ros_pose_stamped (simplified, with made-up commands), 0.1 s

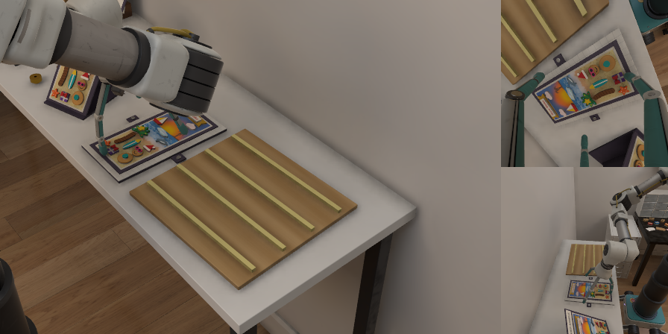R 436 172 43, 23 1 -97, -54 83 -12, 175, tips 0 -96 200, 83 48 200, -83 48 200. Base. Camera -70 -912 925, 45 62 -65, 81 -59 0
pose: {position: {x: 0.4363, y: 0.1718, z: 0.0432}, orientation: {x: -0.288, y: 0.951, z: -0.027, w: 0.111}}
gripper: {position: 0.1749}
thumb: {thumb_x: 0.0000, thumb_y: -0.0964, thumb_z: 0.1997}
index: {index_x: 0.0831, index_y: 0.0481, index_z: 0.1996}
middle: {middle_x: -0.0835, middle_y: 0.0482, middle_z: 0.1997}
base: {forward: 0.0000, left: 0.0000, turn_left: 0.000}

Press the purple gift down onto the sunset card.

pose: {position: {x: 0.4331, y: 0.1739, z: 0.0474}, orientation: {x: -0.288, y: 0.951, z: -0.027, w: 0.111}}
index: {index_x: 0.0833, index_y: 0.0480, index_z: 0.1996}
middle: {middle_x: -0.0837, middle_y: 0.0484, middle_z: 0.1995}
base: {forward: 0.0000, left: -0.0001, turn_left: 0.000}
